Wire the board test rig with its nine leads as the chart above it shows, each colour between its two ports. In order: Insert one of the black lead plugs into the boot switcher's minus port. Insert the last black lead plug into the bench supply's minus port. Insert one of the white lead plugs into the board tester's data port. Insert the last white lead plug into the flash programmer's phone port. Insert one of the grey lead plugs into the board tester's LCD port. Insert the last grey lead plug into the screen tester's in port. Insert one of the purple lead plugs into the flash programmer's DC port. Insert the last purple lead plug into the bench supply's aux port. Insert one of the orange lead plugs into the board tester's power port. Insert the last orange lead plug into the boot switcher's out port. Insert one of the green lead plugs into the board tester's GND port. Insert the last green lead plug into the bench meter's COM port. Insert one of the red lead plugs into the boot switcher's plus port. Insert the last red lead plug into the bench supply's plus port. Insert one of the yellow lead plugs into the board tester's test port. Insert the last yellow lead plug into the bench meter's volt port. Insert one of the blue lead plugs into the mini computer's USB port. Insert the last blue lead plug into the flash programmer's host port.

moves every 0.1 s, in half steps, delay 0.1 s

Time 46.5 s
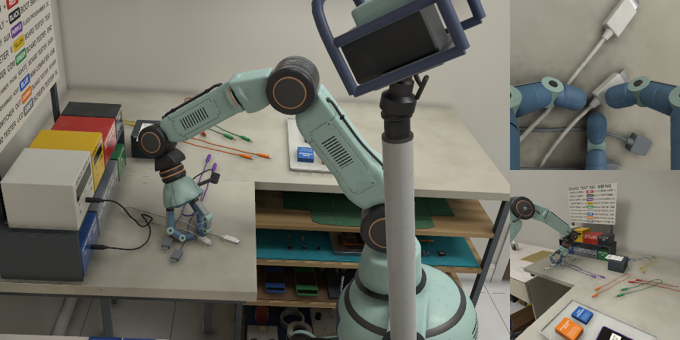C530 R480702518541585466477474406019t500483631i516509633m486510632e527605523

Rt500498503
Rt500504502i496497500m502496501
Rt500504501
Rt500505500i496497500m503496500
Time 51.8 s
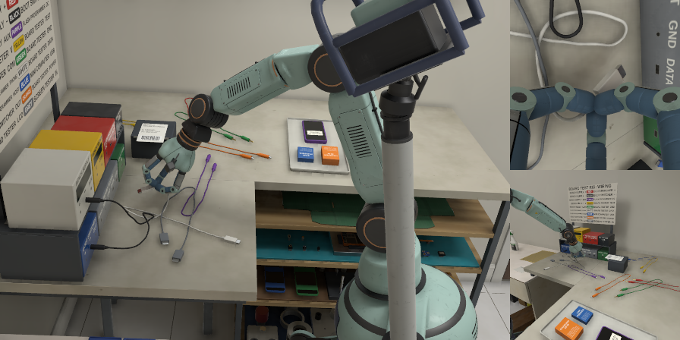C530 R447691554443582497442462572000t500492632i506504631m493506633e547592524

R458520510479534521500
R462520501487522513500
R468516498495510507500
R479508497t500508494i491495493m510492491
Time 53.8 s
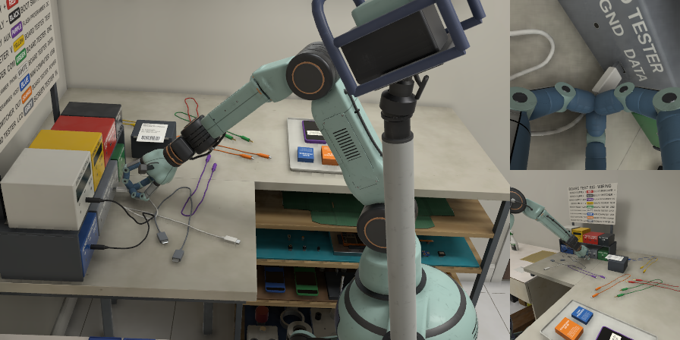C530 R432697556428569502468464588000t500492633i506504631m493505633e538598527

hold
R489500496
R483500497t500516487i482489483m521487479
R479500497t500519483i478487477m524485473
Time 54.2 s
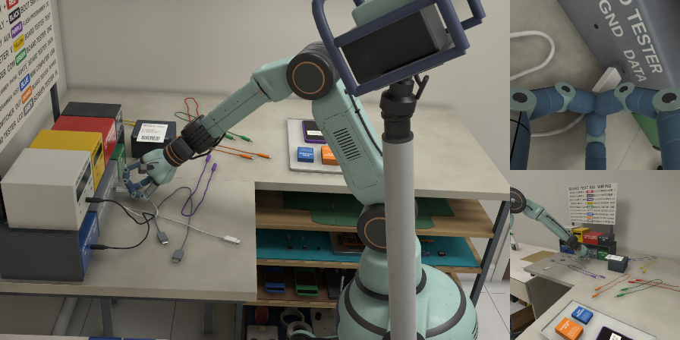C530 R432697556428570502468464588000t500492633i506504631m492505633e538598527

R473500496t500520483m525485473
R468500494
hold
hold
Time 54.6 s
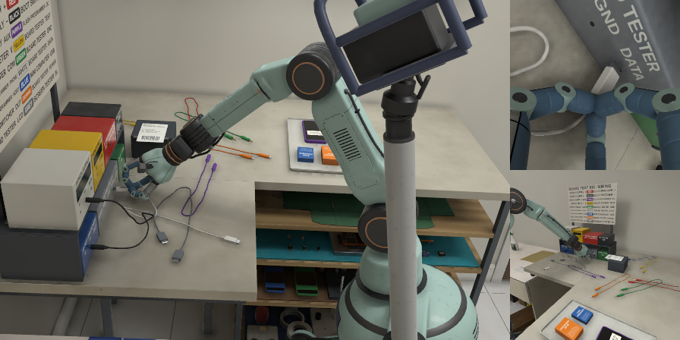C530 R432697557428570503469464588000t500493632i505504631m492506633e537598527

hold
R477502489t500518485i480487480m524485475
R486502489t500516488i483489484m522487480
R491502491t500514489i485490486m520488482
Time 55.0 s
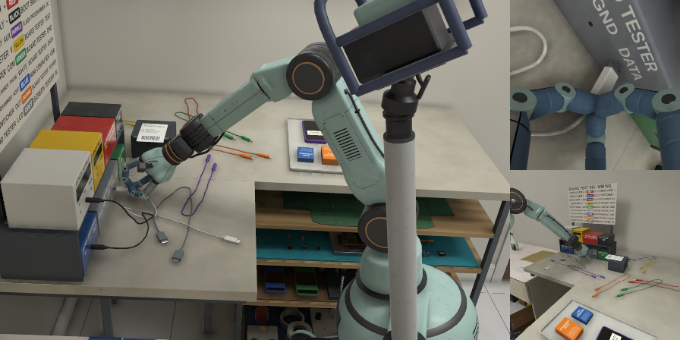C530 R432696557428570503469464588000t500493632i505504631m491506633e538598527

R496502493t500513491i486491488m518489484
R504502494t500512491i487491489m517489485
R507502496i488492489m516490486
R506502499t500510493i490493491m514491488
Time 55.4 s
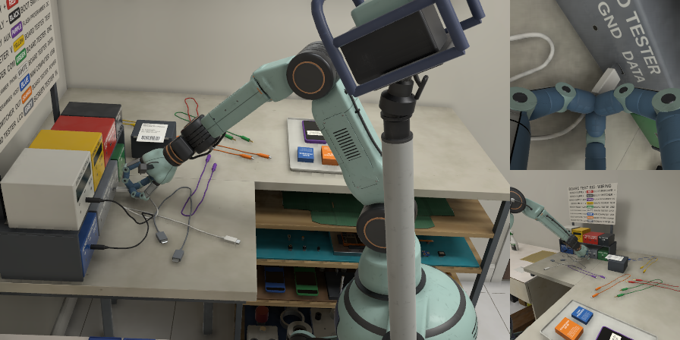C530 R432697556428569502468464588000t500493633i505504631m492505633e539597526

Rt500508495i492495494m511493491
Ri493495494
hold
hold
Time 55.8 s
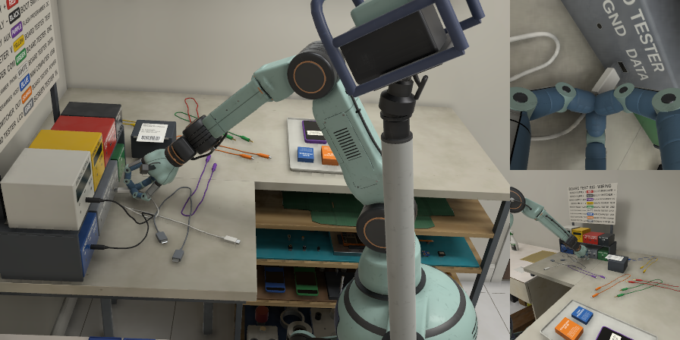C530 R433697556428569502468464588000t500493633i505504631m492505634e539597526

R502500499504502500500
R504498500511506499500
R504496500516508496500
R504496500518506496500i493495494m510493492
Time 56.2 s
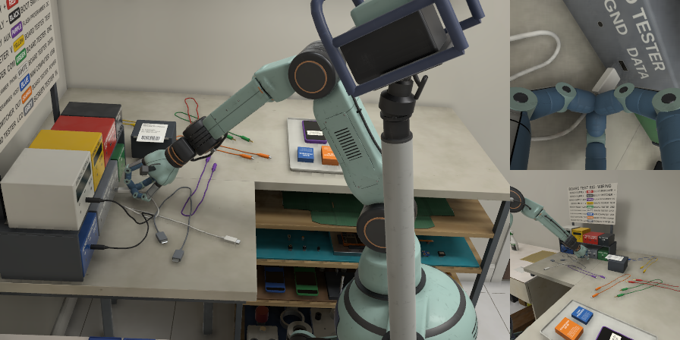C530 R434696556429569508471460587000t500493633i505504632m492506634e540596525

R504498500512504496500
hold
hold
R499500498
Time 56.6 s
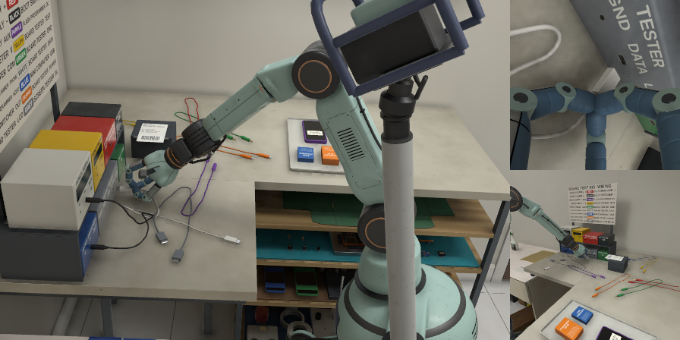C530 R434696556430570514472455584000t500493633i505504632m492506634e541596524

R494498496501498502500t500508494i492494493m511492491
R488498495502498504500
R488502499502498504500
R493504504
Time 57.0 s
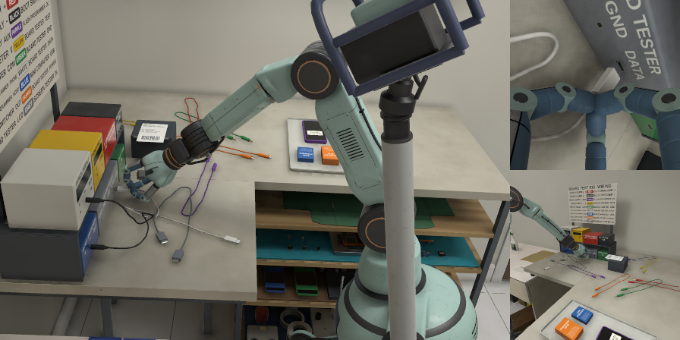C530 R433696556429569514471453584000t500493633i505504632m492505634e540596524

R495504507
R494504505
R492504502t500509493i490494492m513492489
R491500500t500510493i489493491m514491488
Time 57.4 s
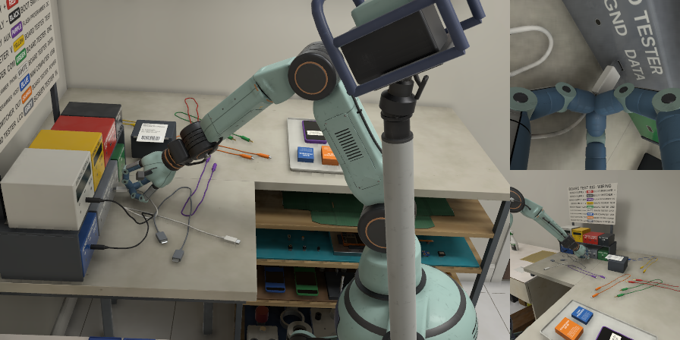C530 R432697557429569514471453584000t500493633i505504631m492505634e539597524

R491498496t500511491i488492489m516490486
R488496495
hold
Ri488492490
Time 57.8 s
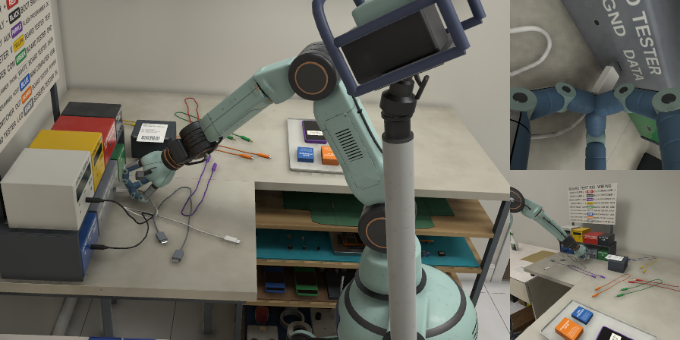C530 R432696557429569514471453584000t500493633i505504631m492505634e539597524

R489500496
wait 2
R490498498
R488498499
R486498498
